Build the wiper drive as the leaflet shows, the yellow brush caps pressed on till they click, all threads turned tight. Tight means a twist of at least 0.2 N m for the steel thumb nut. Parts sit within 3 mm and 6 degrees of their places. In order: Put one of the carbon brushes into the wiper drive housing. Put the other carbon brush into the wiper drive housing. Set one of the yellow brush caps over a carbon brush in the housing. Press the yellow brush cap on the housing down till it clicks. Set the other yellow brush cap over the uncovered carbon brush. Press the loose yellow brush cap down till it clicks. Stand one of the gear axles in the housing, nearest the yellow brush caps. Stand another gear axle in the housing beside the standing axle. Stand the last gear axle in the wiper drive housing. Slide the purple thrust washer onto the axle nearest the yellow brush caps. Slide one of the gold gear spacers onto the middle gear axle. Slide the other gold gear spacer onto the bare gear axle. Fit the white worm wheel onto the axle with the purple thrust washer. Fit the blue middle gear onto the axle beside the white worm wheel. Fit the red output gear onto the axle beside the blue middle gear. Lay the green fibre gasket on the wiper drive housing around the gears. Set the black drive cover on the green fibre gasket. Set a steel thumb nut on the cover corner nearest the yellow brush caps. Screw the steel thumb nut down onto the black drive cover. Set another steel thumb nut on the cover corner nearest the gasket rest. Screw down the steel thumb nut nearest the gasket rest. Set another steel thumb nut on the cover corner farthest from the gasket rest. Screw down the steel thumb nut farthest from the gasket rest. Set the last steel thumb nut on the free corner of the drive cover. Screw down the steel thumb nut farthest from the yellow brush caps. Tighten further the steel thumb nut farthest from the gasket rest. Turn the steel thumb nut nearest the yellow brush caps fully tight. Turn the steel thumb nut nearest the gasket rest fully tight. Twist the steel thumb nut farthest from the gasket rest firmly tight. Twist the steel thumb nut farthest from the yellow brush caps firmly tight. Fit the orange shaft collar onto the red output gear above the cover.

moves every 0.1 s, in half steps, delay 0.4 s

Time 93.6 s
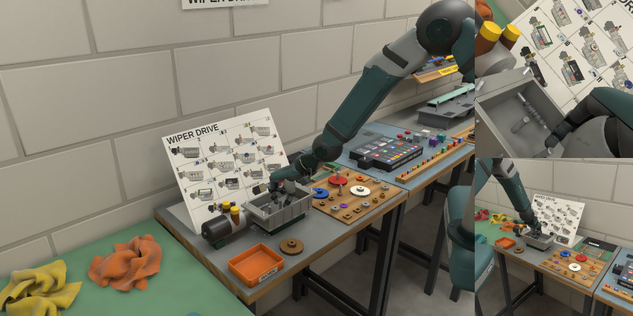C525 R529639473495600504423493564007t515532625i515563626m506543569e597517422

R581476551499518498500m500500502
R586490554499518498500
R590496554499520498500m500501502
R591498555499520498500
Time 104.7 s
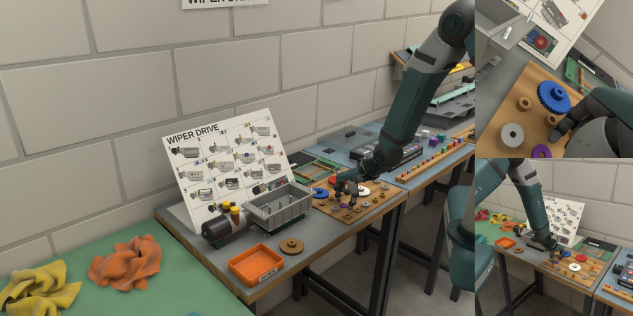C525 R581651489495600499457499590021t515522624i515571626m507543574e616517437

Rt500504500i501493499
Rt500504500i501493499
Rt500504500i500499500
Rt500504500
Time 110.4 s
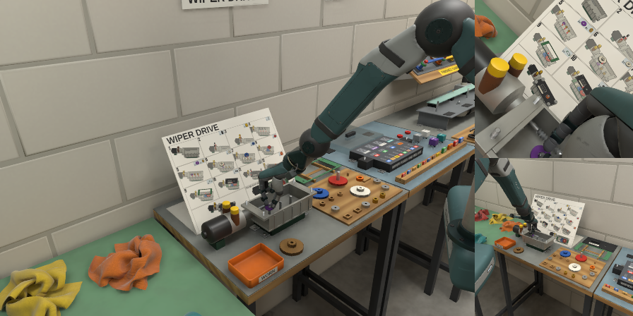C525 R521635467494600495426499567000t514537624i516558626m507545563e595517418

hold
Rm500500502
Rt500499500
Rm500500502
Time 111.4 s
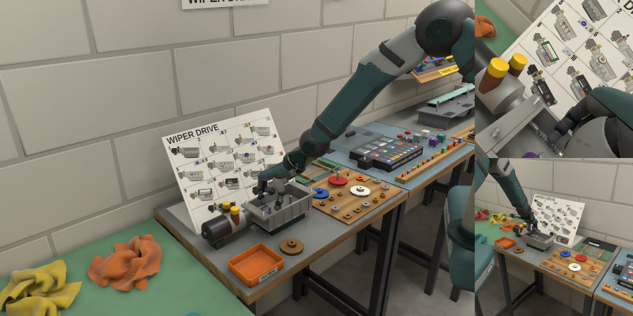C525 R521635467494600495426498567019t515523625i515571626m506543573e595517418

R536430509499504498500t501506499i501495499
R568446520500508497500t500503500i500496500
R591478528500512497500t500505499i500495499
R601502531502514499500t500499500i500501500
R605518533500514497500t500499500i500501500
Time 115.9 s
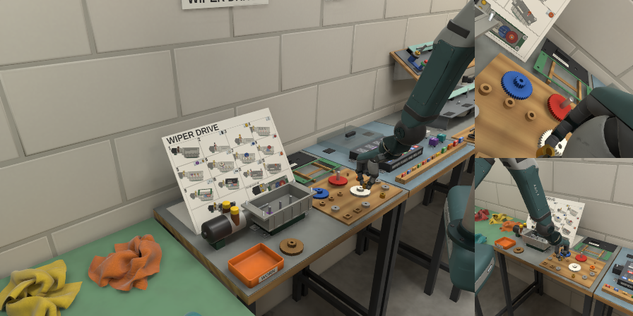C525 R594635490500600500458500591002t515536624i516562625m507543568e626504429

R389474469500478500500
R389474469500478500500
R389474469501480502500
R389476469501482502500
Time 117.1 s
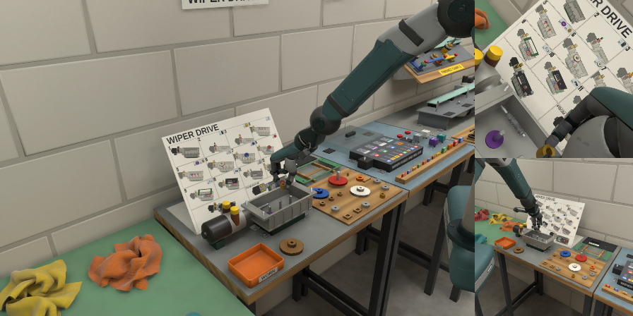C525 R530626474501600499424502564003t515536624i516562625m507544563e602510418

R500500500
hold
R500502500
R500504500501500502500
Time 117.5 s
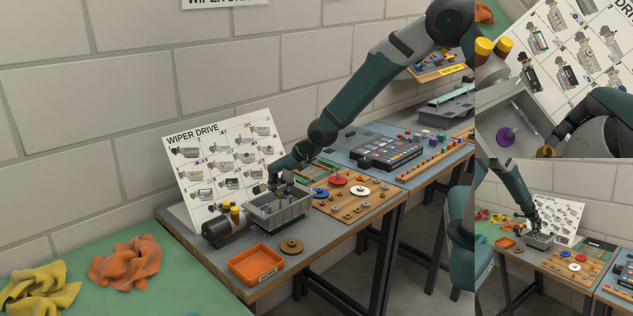C525 R529631473501600499423501564003t515536624i516562625m507544563e599513420

R501508502
R500510500
R500510500
R500510500
R500510500
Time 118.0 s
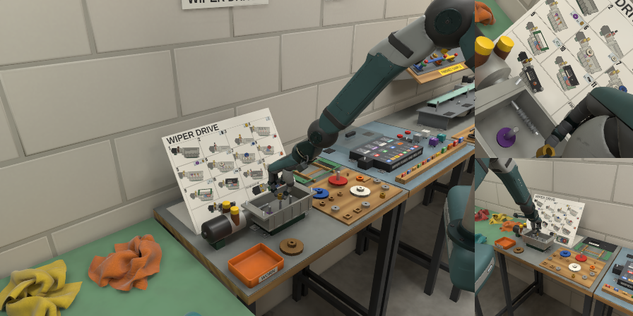C525 R529632473500600500423500564003t515536624i516562625m507544563e599514420

R500510500
R502510499
R502512499
R500512500
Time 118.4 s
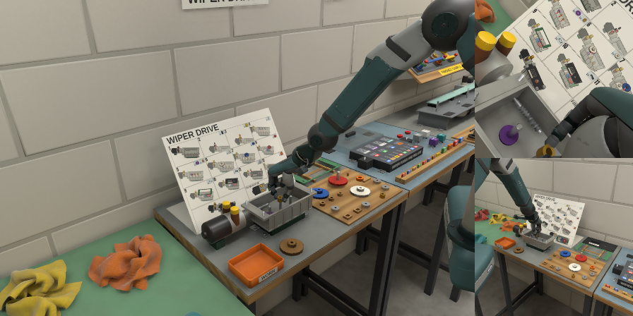C525 R529634473500600500423500564003t515536624i516562625m507544563e598515420

R500510500
R500510500
R502510499
R500510500
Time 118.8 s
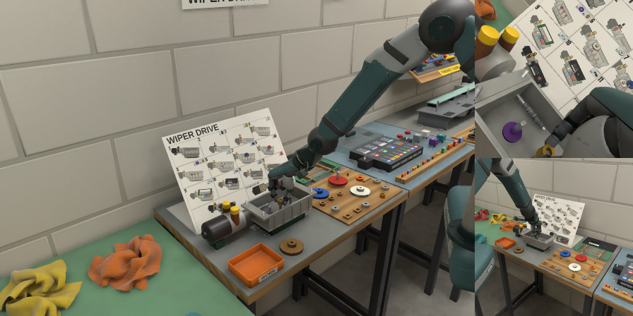C525 R529637473500600500423500564003t515536624i516562625m507544563e597516421

R500512500
R500512500
R502510499
R502508499
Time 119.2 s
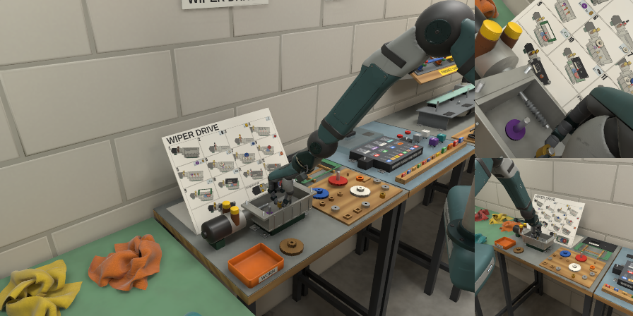C525 R529639473500600500423500564003t515536624i516562625m507544563e597518422

hold
hold
Rt501509498i501491498
Rt500503499i500497499
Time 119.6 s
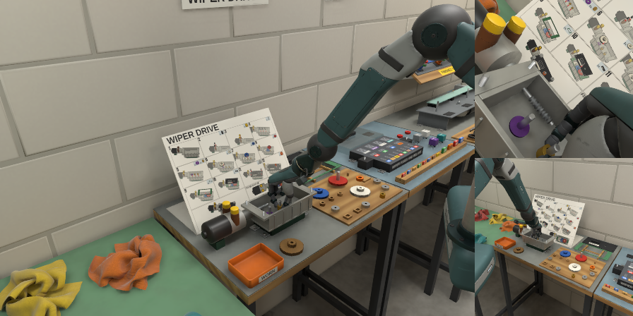C525 R529641473500600500423500564003t515536624i516562625m507544563e596519422

Rt500499500i500501500
R501502502t500497500i500503500
hold
R500500500
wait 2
R500494500
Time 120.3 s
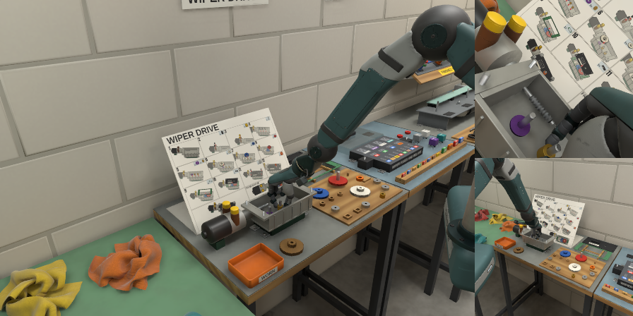C525 R529642473500600500423500564006t515533624i515564625m507544563e596520423

R500462500i500501500
R503428500t500495500i500502500m500499504
R512404503500502500500t500494500m500500506
R529404509500504500500m500500506
R560438519500510500500m500498504
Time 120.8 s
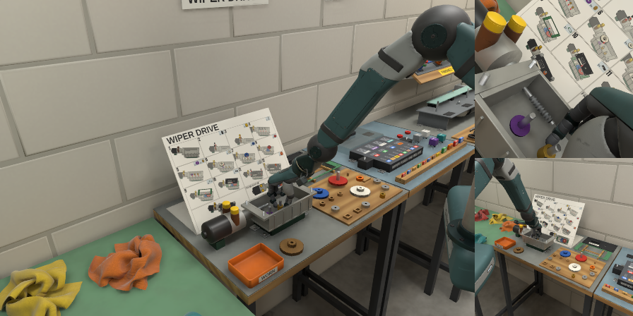C525 R529642473500600500423500564007t515533624i515565625m507544563e596520423

R589478528500516500500m500499504
R602510533499518498500
R604526536499520498500
R606534535500520500500m499501502
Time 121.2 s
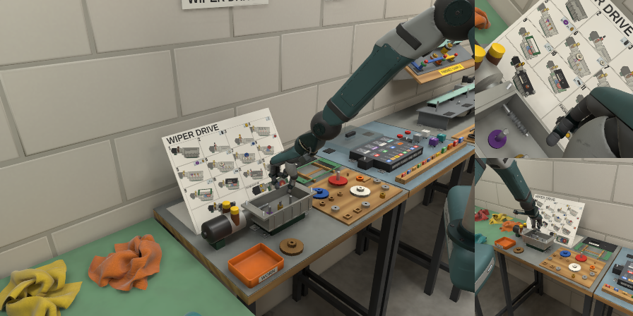C525 R532624474500600500424500565013t515527624i515567625m507544569e603509418

R606534535500520500500
R606534535500520500500
R606534535500522500500m500500501
R607534536500522500500
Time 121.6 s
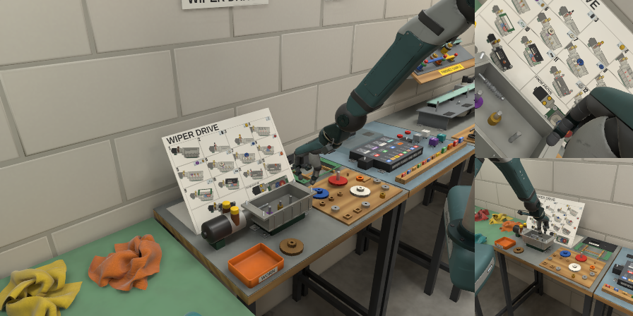C525 R551624480500600500433500574013t515527624i515567625m507543572e612504419

R607532536499522498500
R608532534499522498500
R608532534500524500500
R609534535500524500500
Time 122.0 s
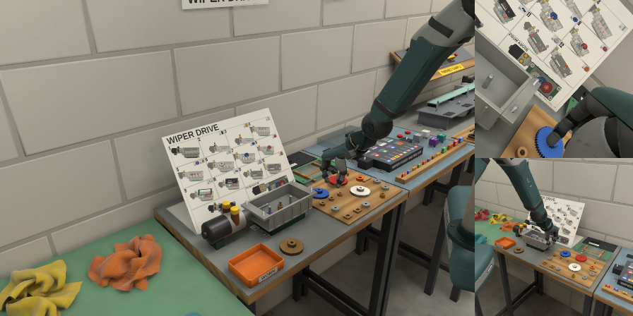C525 R572631486499600500445500584014t515527624i515567625m506543574e618504425

R606534535502524499500
R597530532502522499500
R583524527500518500500
R552514517500510500500
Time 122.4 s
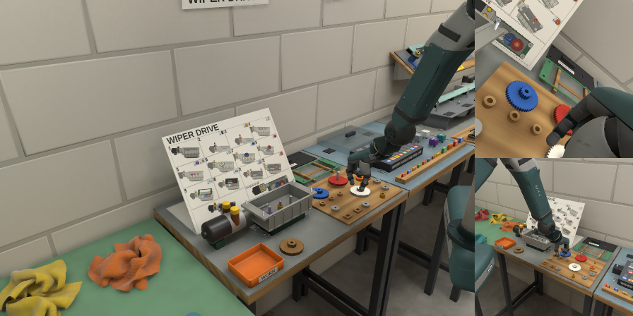C525 R593638493500600500460500592014t515527624i515567625m506543574e625507432

R522504506
hold
R504500499500500500500
hold
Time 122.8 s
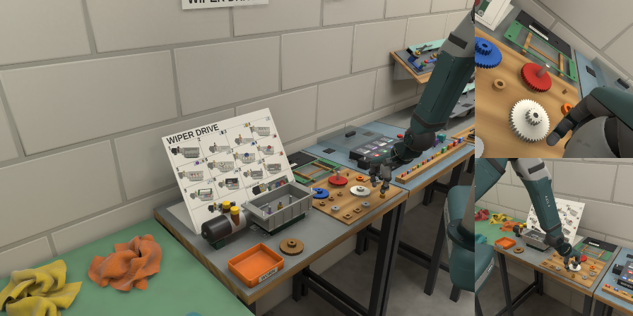C525 R613644499499600500475500597014t515527624i515567625m506543574e633511439

R503512498
R503522498t501504500i500496500
R503528498
R502524499
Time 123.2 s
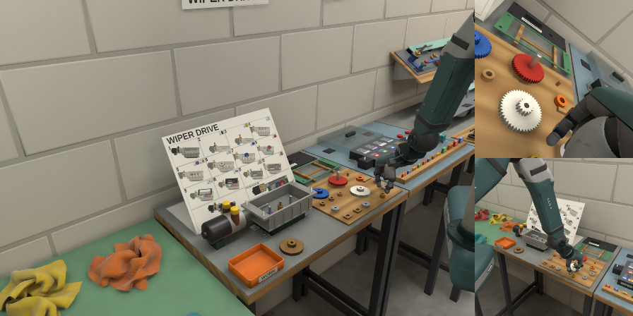C525 R615645500500600500476500597014t515527624i515567625m506543574e634511439

R500516500t500503500i500496500
R500506500t500503500i500496500
Rt500503500i500496500
Rt500501500i500499500
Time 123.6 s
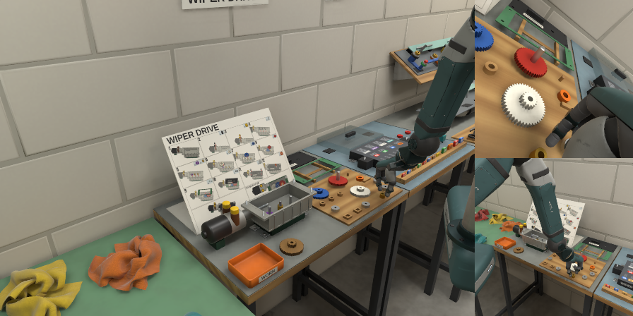C525 R616648500500600500477500597010t515529624i516564625m506543574e634514442

Rt500504499i500496499m500500499
R500500500500500500500t500505498i501495498m500500497
R500494500t500507498i501493498
R492468499500498500500m500500497
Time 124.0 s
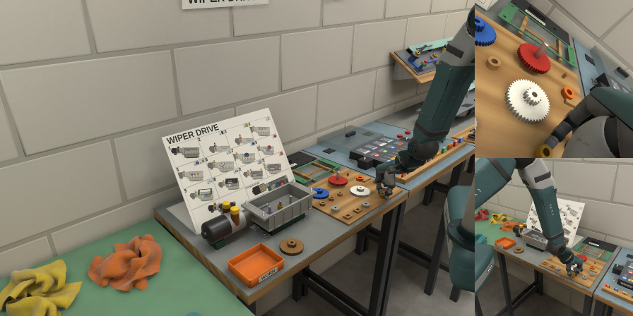C525 R616650500500600500477500597006t515532624i516561626m506543574e634515443

R478442494500494500500m500500497
R447440484500488500500t500503499i500497499m500500497
R420452478500482500500t500498502i500501502m500500504
R438474485500486500500t500498502
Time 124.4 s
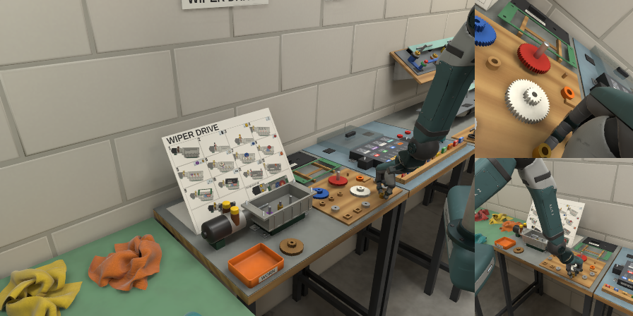C525 R616650500500600500477500597004t515533624i516560625m506543572e634515443

R474490494t500500502i500500502
Rt500503500i500496500
R502500499t500501500i500497500
Rt500488500i499513499
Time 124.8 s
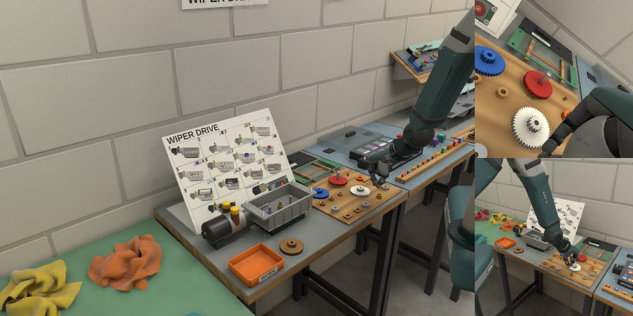C525 R606639497500600500469500595000t515539623i517554624m506543570e631507435

hold
R512500503500504503500
R527502507498512504500
R541518510497520507500
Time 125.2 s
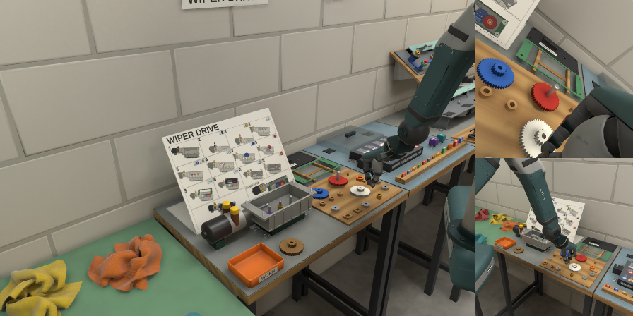C525 R603638497500600500466500594000t515539624i516553626m506543574e630507433

R548540512499522508500
R536538509499516506500
R518518504
R506502501
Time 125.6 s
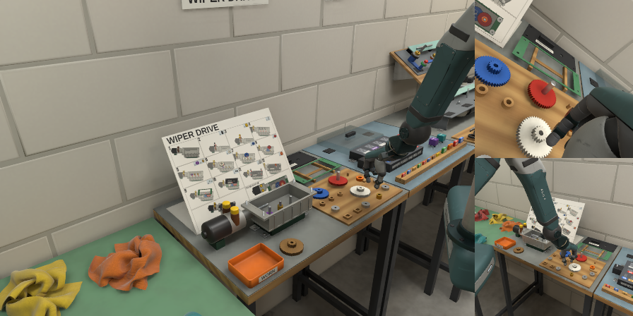C525 R606638497499600500470500595014t515527624i516567625m506543574e631507434

hold
R501500502
hold
R500504500
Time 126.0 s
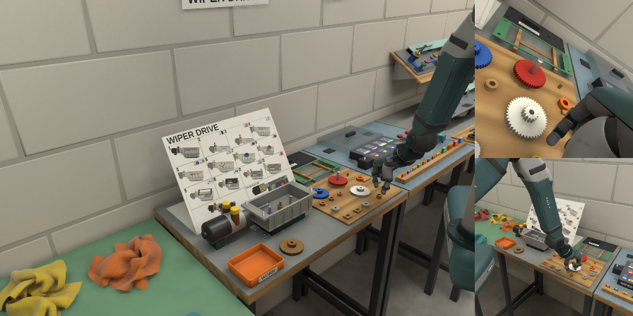C525 R612644499495600499481500598014t515526624i515567625m506543574e633511439

R502514499
R503526500500502500500t500505500i500497500
R503530500
R500526500t500505500i500497500
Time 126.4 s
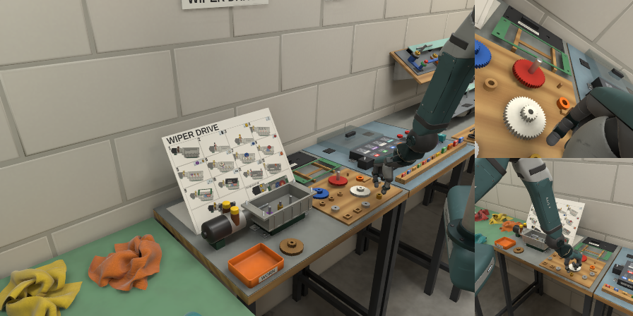C525 R612644499495600499481500598014t515526624i515567625m506543574e633511439

R500514500500500500500t500504500i500497500
R500504500t500504500i500497500
Rt500504500i500497500
Rt500501500i499500500
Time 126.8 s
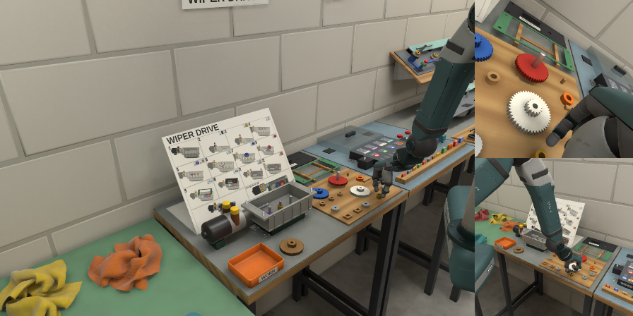C525 R613649499495600499482500598010t516529624i516565625m506543574e633514441

Rt500505498i500495498m500500499
Rt501510497i502490497m500500497
R499492498t501512496i502488496
R492464499500498500500m500500497
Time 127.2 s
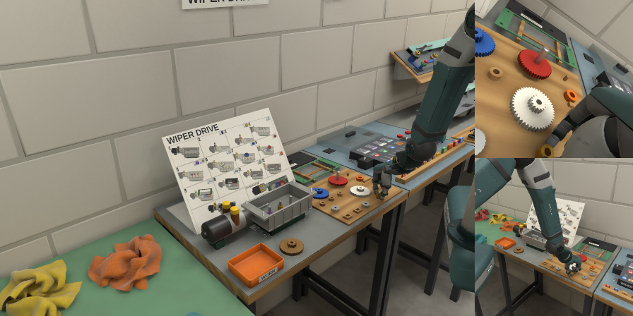C525 R613650499495600499482500598006t516533625i516563625m506543574e632515443

R475442493500494500500t501512496m500500497
R445440485500486500500m500500497
R416450479500480500500m500500497
R401462475500478500500
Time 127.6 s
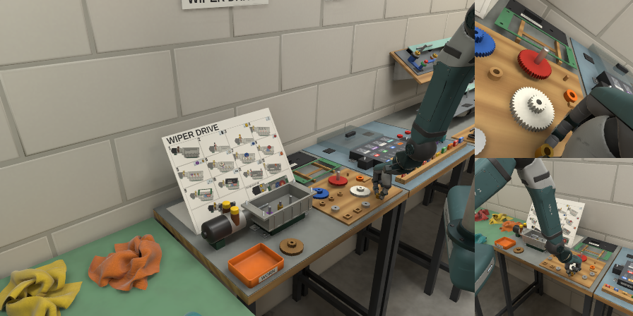C525 R613650499495600499481500598003t515535624i516561625m506544572e632515442

R397468473500478500500m500500497
R397468473500478500500
R397468473498478501500m500500497
R394468473498478501500
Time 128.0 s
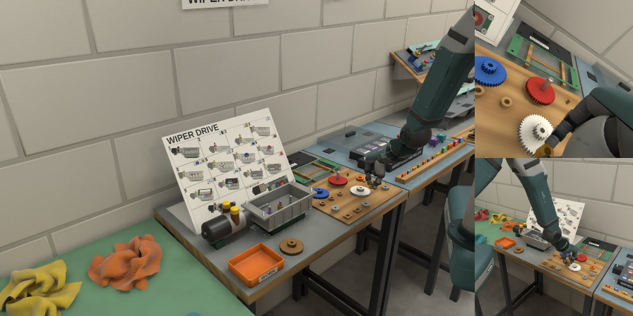C525 R602639497495600499473500596003t515535624i516561625m507544568e629507434

R394470473500480500500
R396470471501480502500m500501498
R396470471501480502500
R396470471500480500500
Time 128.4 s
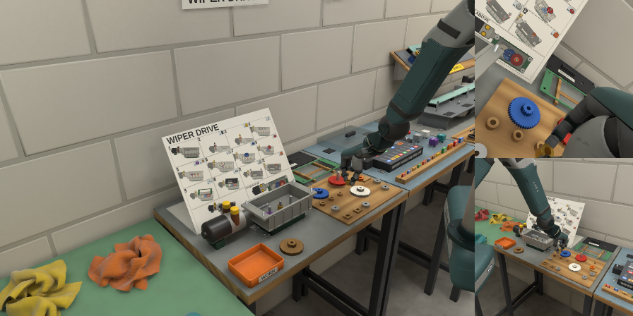C525 R582632491495600498458500591003t515535624i516561625m507544565e622505428

R396476471500482500500
R397490470498482501500
R411512475500486500500
R447542484501492502500
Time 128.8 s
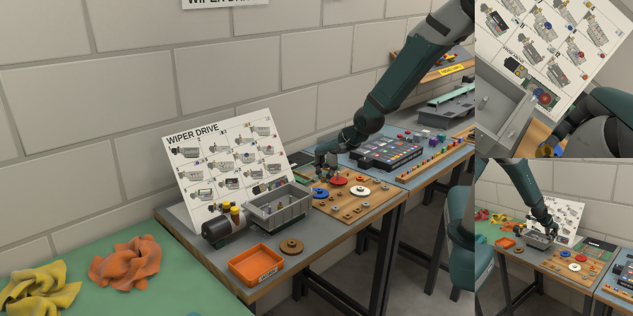C525 R561626486495600497445500583003t515535624i516561625m507545563e615504422

R480556492
R498538497
R499512498500500500500
hold
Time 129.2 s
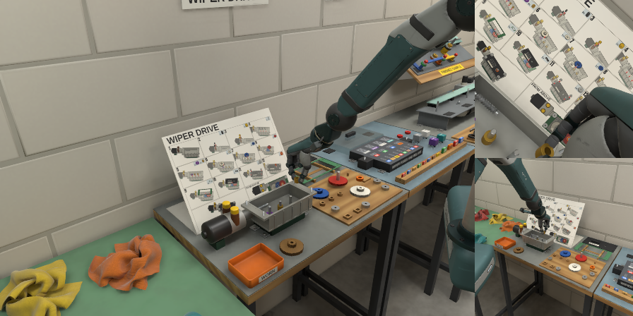C525 R541624481496600496435501576003t515535624i516561625m507545562e607508420

hold
R502500499
R502504499
R502506499501500502500
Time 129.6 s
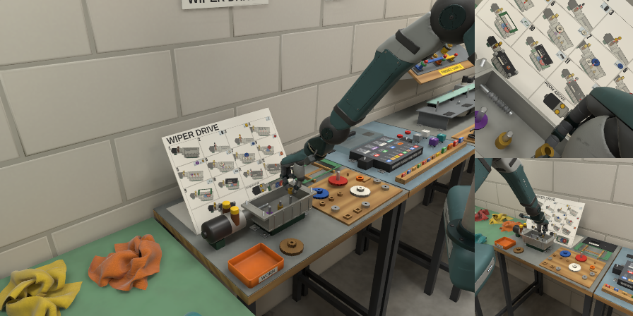C525 R538632480496600496434500575003t515535624i516561625m507545562e603512423

R500508500
R500510500
R500512500
R502512499
R502510499
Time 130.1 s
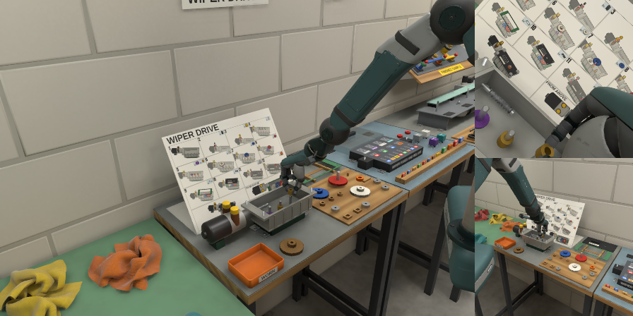C525 R538632480495600497434500575003t515535624i516561625m507545562e603513423

R500510500
R500510500
R500510500
R500510500
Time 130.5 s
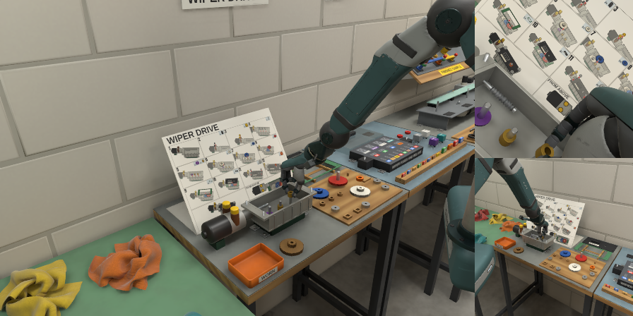C525 R538635480495600497434499575003t515535624i516561625m507545562e602514424

R500510500
R500512500
R500510500
R500510500
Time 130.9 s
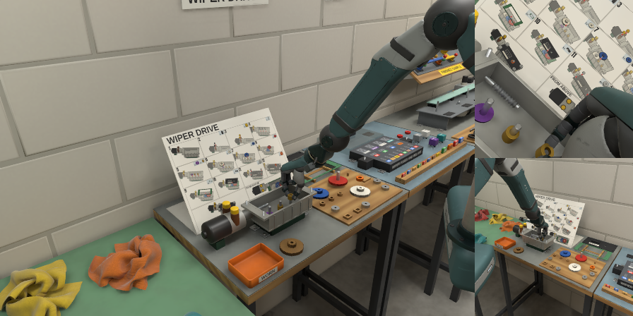C525 R538637480495600497434499575003t515535624i516561625m507545562e601515424

R500510500
R501510502
R501508502
R502506499
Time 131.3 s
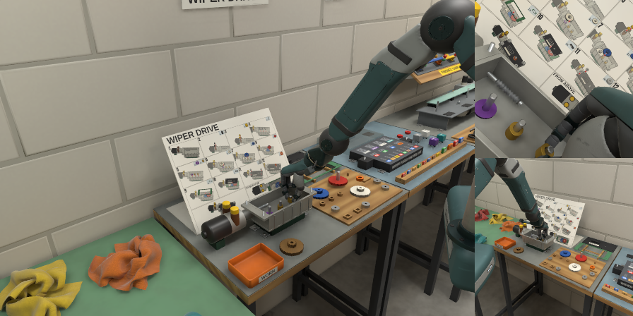C525 R538639480495600497434499575003t515535624i516561625m507545562e601517425

hold
Rt502511497
hold
Rt502510497
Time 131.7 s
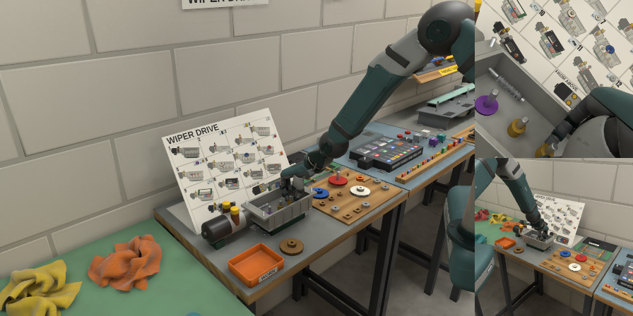C525 R538641480495600497434499575003t515535624i516561625m507545562e600518426

Rt501505499i501495499
R500500500t499500500i500501500
Rt500498500i500503500
hold
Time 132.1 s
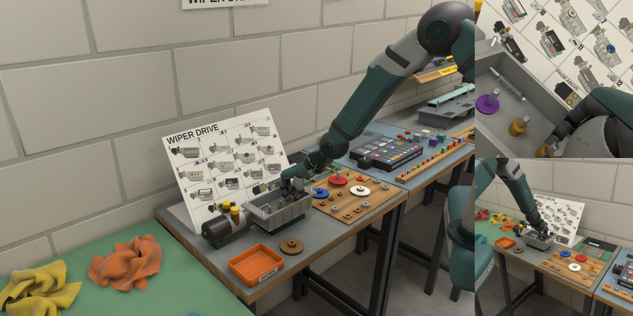C525 R538641480495600497434499575003t515535624i516561625m507545562e600518426

hold
Rt500499500
Rt500497500i500499500m500499504
Rt500496500i500500501m500498507
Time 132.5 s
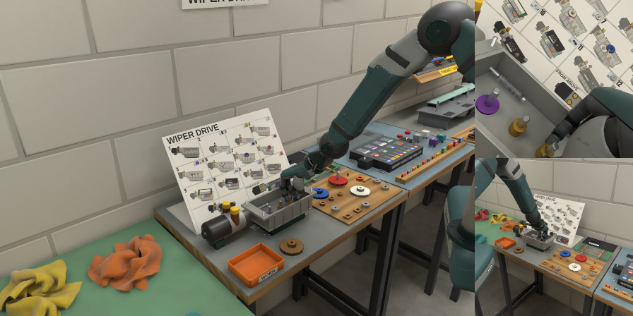C525 R538641480495600497434499575006t515534624i516563625m507545562e600518426

R500476500m500498507
R500444500t500497500i500502500m500498504
R516422506500502500500t500493500i500506500m500500502
R538420515500506500500m500500502
R561448527499510498500i499504500m500500502
